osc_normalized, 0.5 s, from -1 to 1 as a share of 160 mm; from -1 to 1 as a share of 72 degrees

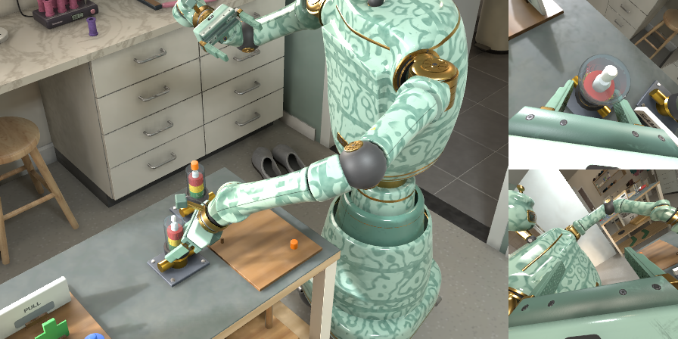R 387 -148 364, -33 94 -7, 87 28 -40, 110. L 680 181 63, 54 -39 -75, -58 -81 0, 70. Camera 939 1281 1141, -30 -73 -61, -92 38 -1

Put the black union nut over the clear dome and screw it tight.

[0.000, 0.000, 0.000, 0.000, 0.000, 0.000, -1.00, 0.002, -0.009, 0.006, -0.001, -0.004, 0.431, -0.27]
